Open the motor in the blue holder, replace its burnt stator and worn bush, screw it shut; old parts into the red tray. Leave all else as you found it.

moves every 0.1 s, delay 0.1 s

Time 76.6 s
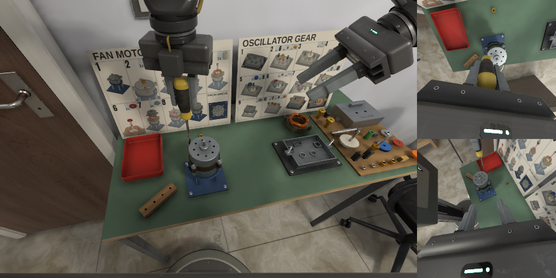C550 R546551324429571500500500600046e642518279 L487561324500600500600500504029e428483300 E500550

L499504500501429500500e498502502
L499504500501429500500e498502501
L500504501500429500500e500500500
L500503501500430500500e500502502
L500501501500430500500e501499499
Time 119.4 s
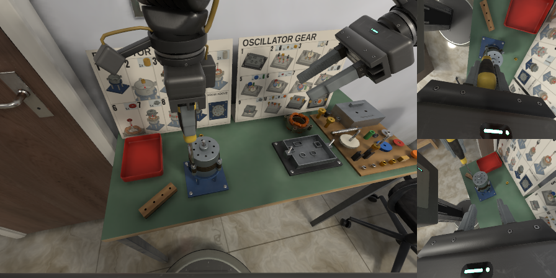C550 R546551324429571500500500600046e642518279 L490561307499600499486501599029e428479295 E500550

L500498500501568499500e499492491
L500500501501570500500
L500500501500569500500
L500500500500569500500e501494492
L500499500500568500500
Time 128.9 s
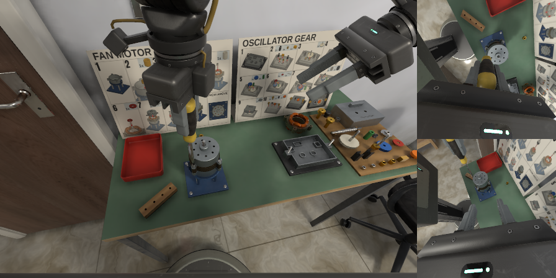C550 R546551324429571500500500600046e642518279 L490561307500600500518500598029e427480295 E500550

L500504501500429500500e500508510
L500504501500434500500e500508509
L500504501500455500500e500506507
L500504501500478500500
hold
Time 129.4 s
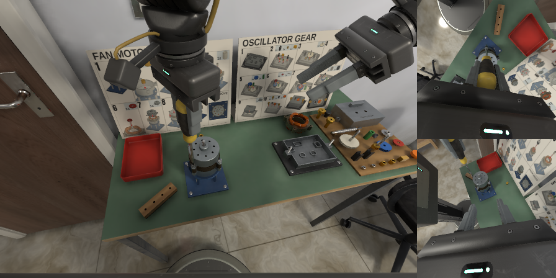C550 R546551324429571500500500600046e642518279 L490561307499600500431500572029e428482298 E500550

hold
hold
L499494500500504500500
L499484500500511500500
L499479500500531500500
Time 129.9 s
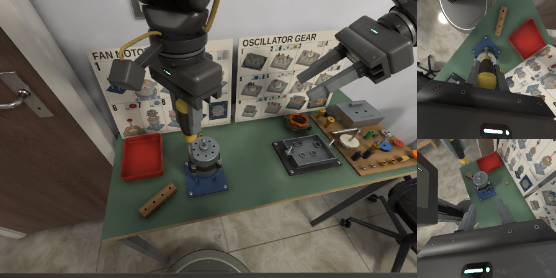C550 R546551324429571500500500600046e642518279 L490559307499600500434500575029e427481296 E500550

L499482500500550500500e499486483
L501488500500563500500e501487484
L504492502500566500500e504488486
L507495502500568500500e507491489
L509498503500568500500e509493490
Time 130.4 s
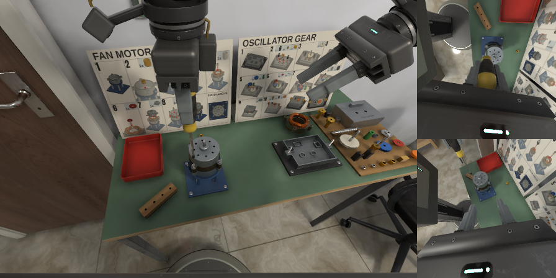C550 R546552324429571500500500600046e642518279 L491553308500600500521500598029e429475290 E500550

L511499502500568500500e511493490
L512500502500568500500e512493490
L511499502501567499500e511493490
L511500502500567499500e511494490
L511500502500567500500e512494490
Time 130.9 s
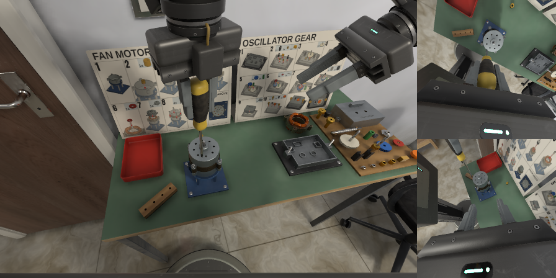C550 R546551324429571500500500600046e642518279 L496553309500600500597500526029e434472285 E500550

L511500502500568500500e514494489
L511500502500567500500e513494489
L511499502500567499500e513494488
L511499502500567499500
L511499503500567500500
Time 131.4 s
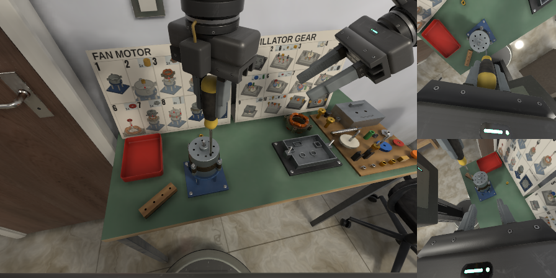C550 R546551324429571500500500600046e642518279 L502553310500600500567499426029e441469280 E500550

L511500503501568500500
L511500502500568500500
L509502501500568500500
L507503501500568500500e510500497
L504506501500568499500e505502503
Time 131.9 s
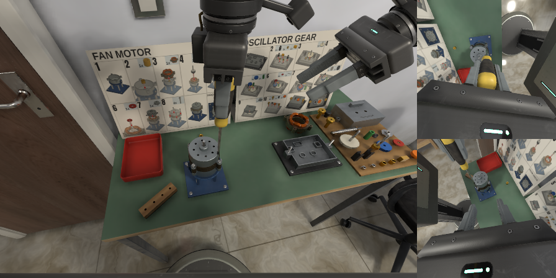C550 R546551324429571500500500600046e642518279 L506554311500600500464500407029e448468275 E500550

L502509500500567500500e502503507
L499510500500564500500e502502504
L499510499500560500500
L499511499500545500500
L500511499500528500500
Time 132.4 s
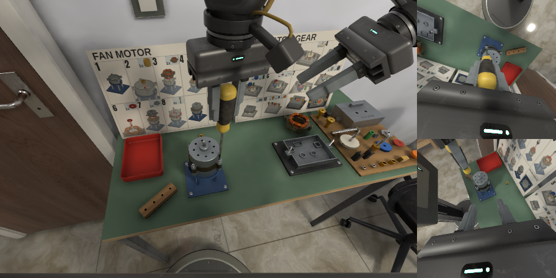C550 R546552324429571500500500600046e642518279 L507558311500600500402500478029e449469276 E500550

L500508499500513500500
hold
hold
hold
L500501500
L500502500
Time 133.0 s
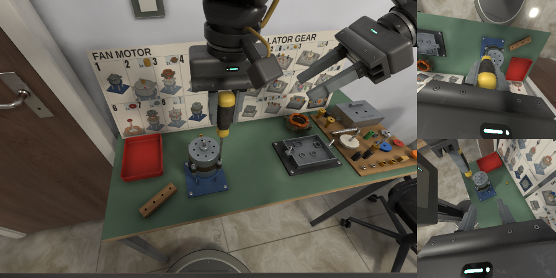C550 R546551324429571500500500600046e642518279 L507560311500600500401500489029e450469277 E500550

L499506500
L499508500500496500500
L500506500500475500500
L500504501500452500500
L500504501499436500500
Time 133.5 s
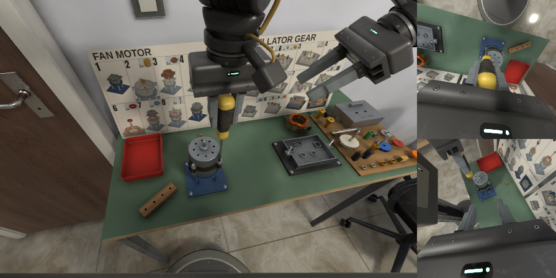C550 R546551324429571500500500600046e642519279 L507562311500600500407500462029e449470280 E500550

L499504502499431500500
L499504501499430500500e494509516
L499504501500430500500e494508515
L499504500500430500500e495509515
L499504501500430500500e494510517
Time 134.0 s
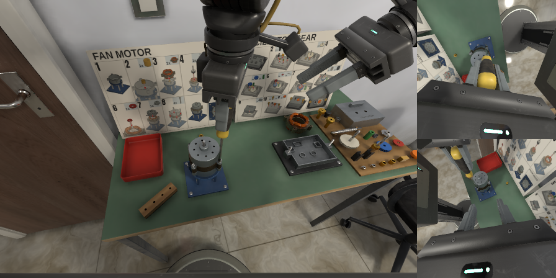C550 R546551324429571500500500600046e642519279 L507562311500600500492500400029e447474286 E500550

L499504501500429500500e495511516
L499504501499430499500e495511516
L499504501500430499500
L499504501500430499500
L500504500500430500500
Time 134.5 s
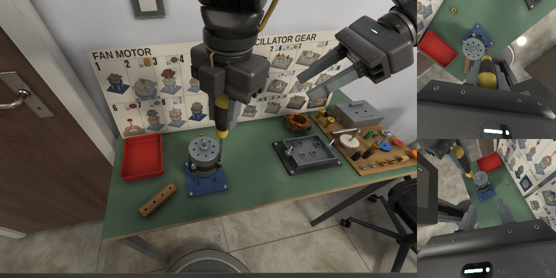C550 R546551324429571500500500600046e642518279 L507562311500600500587500451029e444478293 E500550

L500504501500430500500
L500504501500430500500e499510513
L499504501500430499500e498510513
L499504500500430499500e498510512
L499504500500430500500
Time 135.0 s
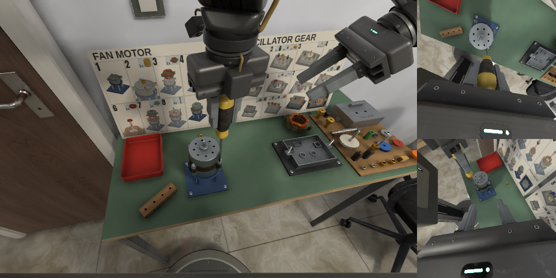C550 R546551324429571500500500600046e642519279 L506562311500600500582500557029e444482298 E500550

L500504500500430500500e501506507
L500503501500431500500e501504504
L500501500500430500500
L500498500500438500500
L500497501500479500500
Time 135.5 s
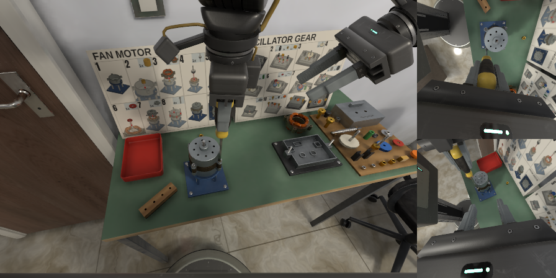C550 R546551324429571500500500600046e642518279 L506562311500600500487500599029e444485301 E500550

L499496501500527500500
L499497501501559500500
L499498500501568500500
L500499501500568500500
L500500501500568500500e500490489
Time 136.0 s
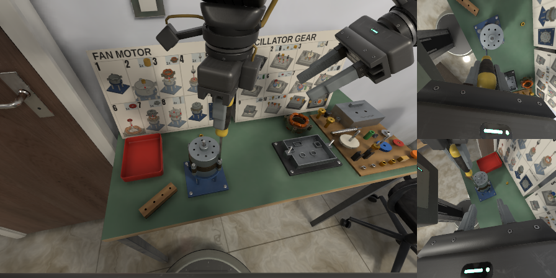C550 R546551324429571500500500600046e642518279 L506561311500600501558500582029e444482298 E500550

L501500501500569500500
L501499500500569500500
L500499500500569500500e501490487
L500499500500569500500
L500500500500569500500
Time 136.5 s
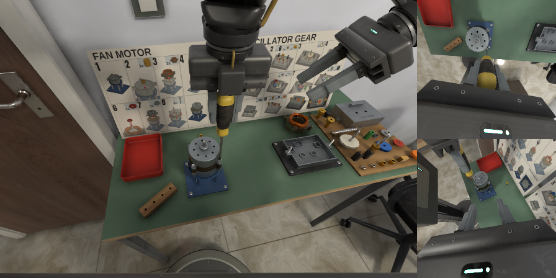C550 R546551324429571500500500600046e642518279 L507561312500600500599500483029e444477292 E500550

L501500499500569500500
L501500499500569500500e504491486
L501500499500569500500
L501499499500569500500
L500499499500569499500e505491485
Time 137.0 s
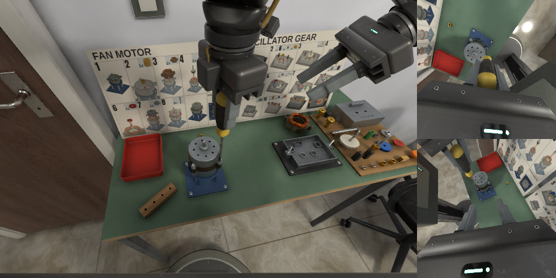C550 R546551324429571500500500600046e642518279 L507561311500600500527500404029e446473286 E500550

L500499500500569500500
L499500499500569500500
L500500499500569500500
L499500499500569500500
L499500499500569500500e503498494
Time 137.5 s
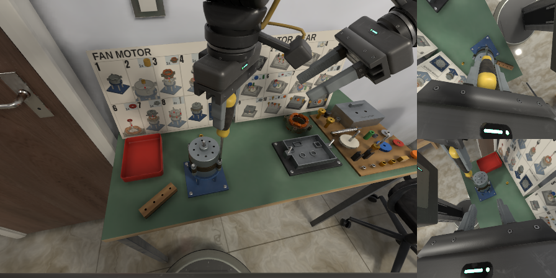C550 R546552324429571500500500600046e642518279 L507561311500600500425500434029e449470279 E500550

L499499499500565500500
L500499500499544500500
hold
L500500500
hold
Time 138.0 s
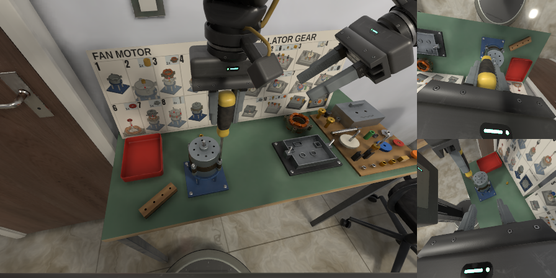C550 R546551324429571500500500600046e642518279 L507561311500600499401500489029e450469278 E500550

L499500499501500500500
hold
hold
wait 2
L500500500
L500504500
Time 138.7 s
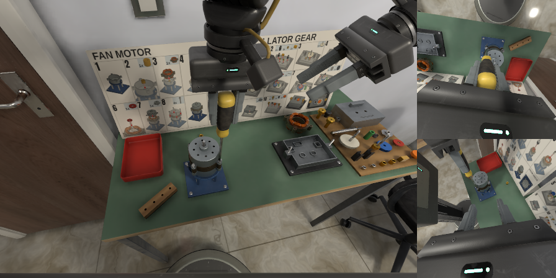C550 R546551324429571500500500600046e642518279 L507561311500600500401500489029e450469277 E500550

L500507500
L500506500
L500504500
hold
hold
L500504501499476500500
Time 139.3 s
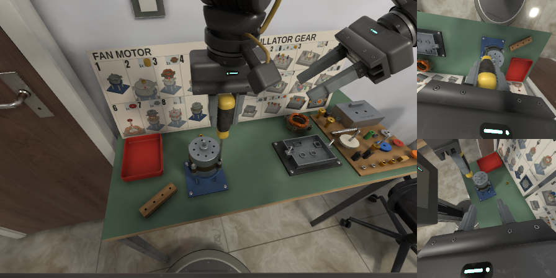C550 R546551324429571500500500600046e642518279 L507562311500600500401500489029e450469278 E500550

L500504501499451500500
L500504501499433500500
L499504501500430499500
L499504501500430499500
L499504501500430499500
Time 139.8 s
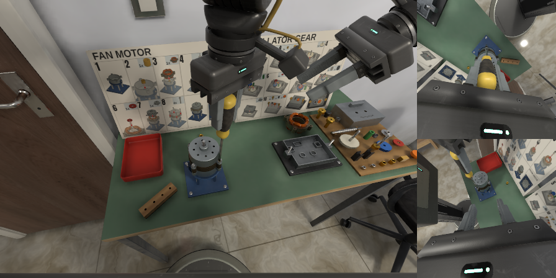C550 R546551324429571500500500600046e642518279 L507562311500600500441500419029e447473284 E500550

L499504501499430500500
L500504501499431500500
L499504501500431500500e495510516
L499504501500430499500e495509514
L499504501500430499500
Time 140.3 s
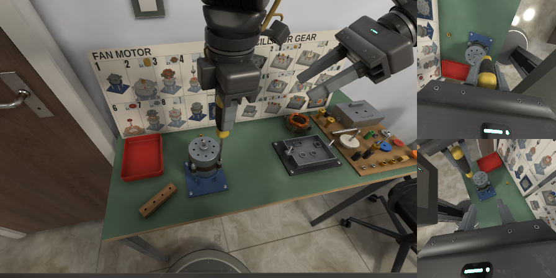C550 R546551324429571500500500600046e642518279 L507562311500600500547500412029e445477291 E500550

L499504501500430499500
L500504501500431500500
L500504501500430500500
L500504501500430500500e498511513
L499504500500430499500e497511512
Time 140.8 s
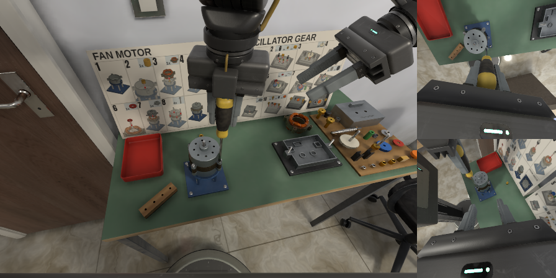C550 R546551324429571500500500600046e642519279 L507562311500600500600500505029e444481297 E500550

L499504500500430499500e498511512
L499504500500430499500e499507508
L500504501500430500500e500504505
L500503501500431500500e501502503
L500501500500431500500e501500500
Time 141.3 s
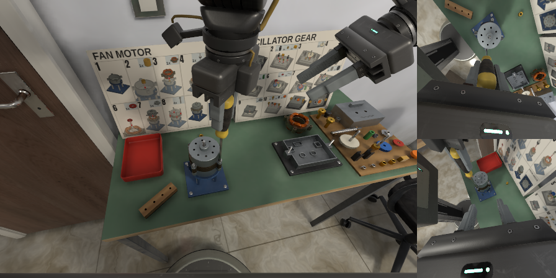C550 R546551324429571500500500600046e642518279 L507562311500600500539500592029e444483299 E500550

L500498500500439500500
L500497501500480500500
L499496501500527500500e499492492
L499497500501559500500e499488487
L499498500501568500500
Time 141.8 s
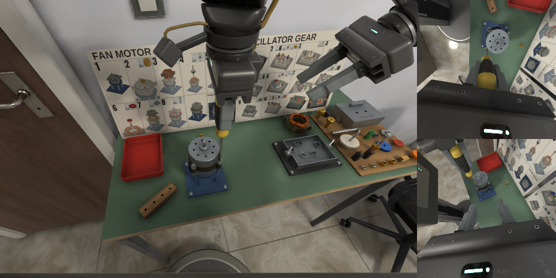C550 R546551324429571500500500600046e642518279 L506561311500600500506500600029e444481297 E500550

L500499500500569500500
L500500501500569500500
L501500501500569500500
L500500501500568500500
L501499500500569500500
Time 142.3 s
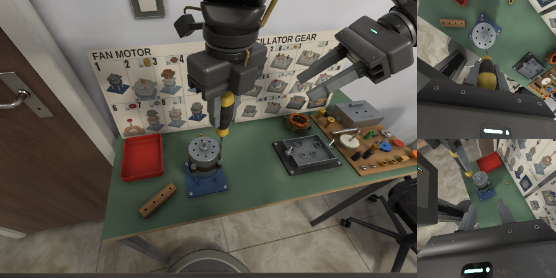C550 R546551324429571500500500600046e642518279 L507561311500600500592500538029e444478292 E500550

L500499500500569500500e502491487
L501500500500569500500
L500500499500568500500
L501500499500569499500e504491486
L500499500500569499500
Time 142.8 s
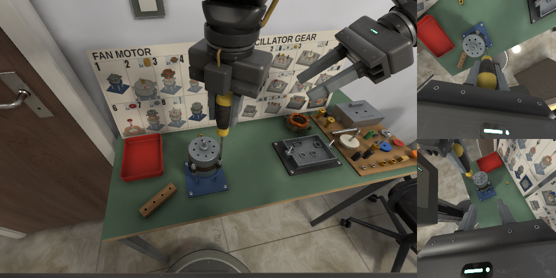C550 R546551324429571500500500600046e642518279 L507561311500600500575500433029e446474286 E500550

L500499500500569500500
L500499499500569500500
L500500499500569500500
L500500499500569500500e507493484
L500500499500569500500e505495489
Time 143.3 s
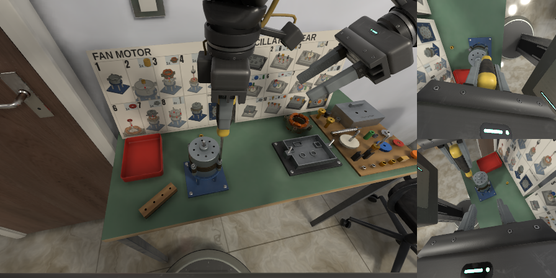C550 R546552324429571500500500600046e642519279 L507561311500600500472500404029e449470280 E500550

L499500499500569500500e503498495
L499503499500569500500e501501502
L499507500500565500500e501502503
L499506500500545500500e502502503
L500505500500521500500
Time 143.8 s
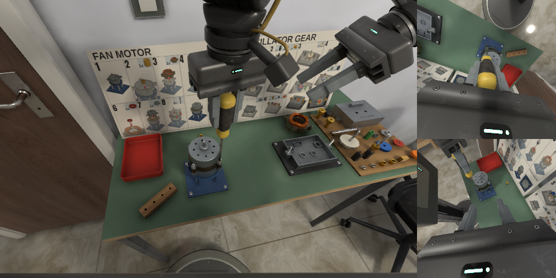C550 R546551324429571500500500600046e642518279 L507562311500600500402500480029e449470279 E500550

hold
hold
hold
L500504501500475500500
L500504501500449500500
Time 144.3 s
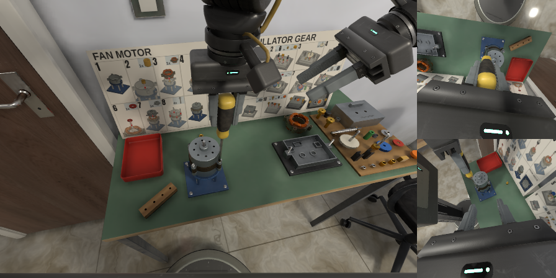C550 R546552324429571500500500600046e642519279 L507562311500600500401500489029e449470280 E500550

L499504501500432500500
L499504501500430499500
L499504501500429499500
L499504501499429500500e495509516
L500504501499429500500
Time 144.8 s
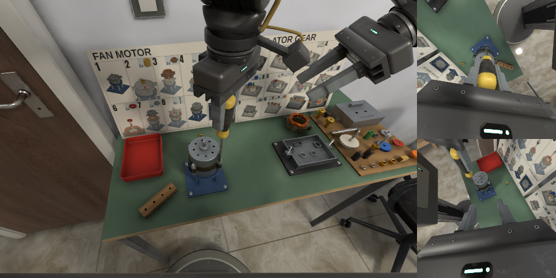C550 R546551324429571500500500600046e642518279 L507562311500600500460500408029e446474287 E500550

L500504501499430500500
L499504501500429500500
L499504501500429499500
L499504501500429499500e495511515
L499504501500429499500e497510513
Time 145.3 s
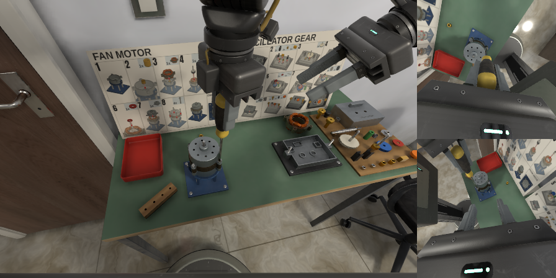C550 R546552324429571500500500600046e642519279 L507562311500600500565500424029e444478293 E500550

L500504500500429500500
L500504500500429500500
L500504500500429500500
L499504501500429499500
L499504501500430499500e499511512
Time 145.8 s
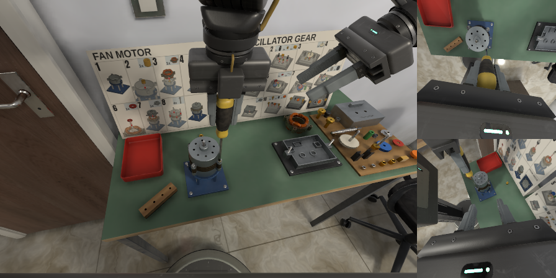C550 R546551324429571500500500600046e642519279 L506562311500600500596500527029e444483299 E500550

L500504501500430499500e499504504
L500504500500429500500e501502502
L500503500500429500500e501500500
L500501500500430500500e501500500
L500498501500438500500
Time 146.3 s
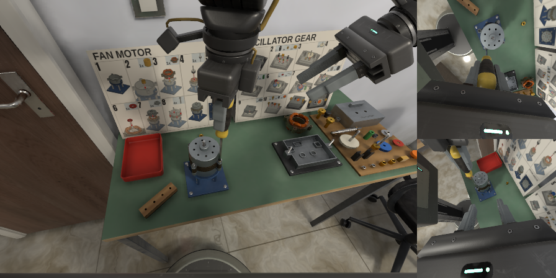C550 R546551324429571500500500600046e642518279 L506562311500600500518500598029e444483299 E500550

L500497501500479500500
L500496501500526500500
L499497500501559500500
L499498500501568500500
L500499500500570500500
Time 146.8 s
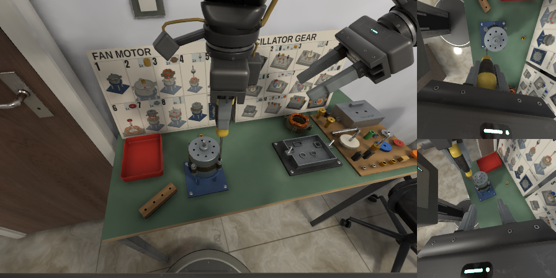C550 R546551324429571500500500600046e642518279 L506561311500600500527500596029e444481297 E500550

L500499501500569500500
L501500501500569500500
L500500501500569500500e501490487
L500500500500569500500
L500499500500569500500
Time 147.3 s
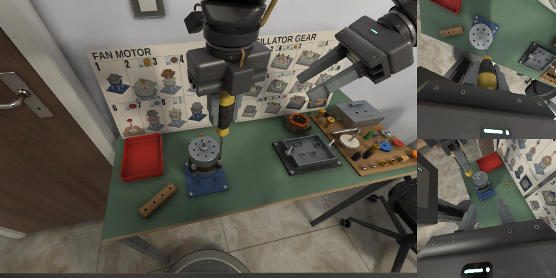C550 R546551324429571500500500600046e642518279 L507561311500600500599500517029e445477292 E500550

L501500499500569500500
L501500500500569500500e503490486
L501500500500569499500
L501499500500569499500
L500499499500569500500e505492485
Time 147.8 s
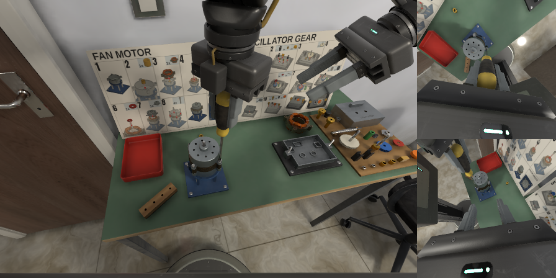C550 R546552324429571500500500600046e642519279 L507561311500600500558500418029e446473286 E500550

L500499499500569500500
L500500499500569500500
L501500499500569500500e507492484
L500500499500569500500e506495489
L499500499500569500500
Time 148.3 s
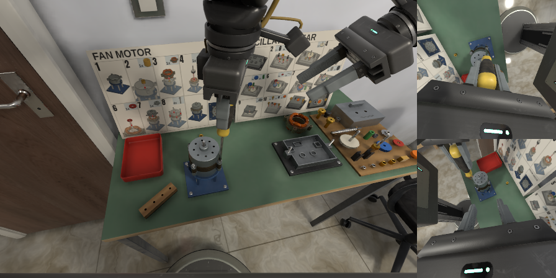C550 R546551324429571500500500600046e642518279 L507561311500600500451500413029e449470279 E500550

L499503499500569500500e501500499
L498507499500565500500e500502505
L499506499500545500500e499504507
hold
hold
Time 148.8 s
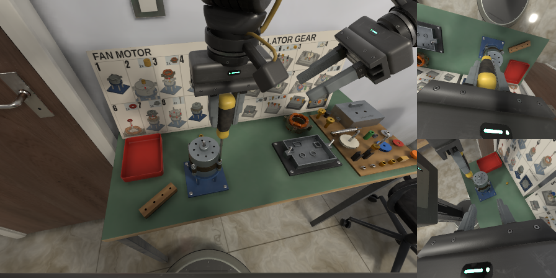C550 R546552324429571500500500600046e642519279 L507562311500600500401500488029e449470279 E500550

L500504500499500500500
hold
L500504500500486500500
L500504501500462500500
L500504502499442500500
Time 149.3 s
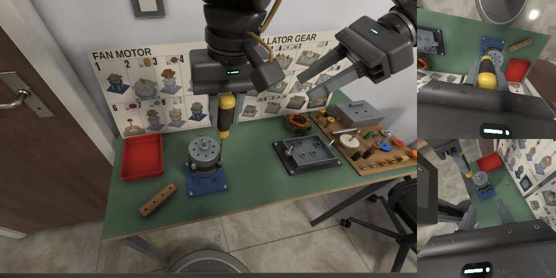C550 R546551324429571500500500600046e642518279 L507562311500600500404500471029e449470280 E500550

L499504502499432499500
L499504501500430499500
L499504501500429500500
L500504501500430500500e496509515
L500504501499430500500e496509515
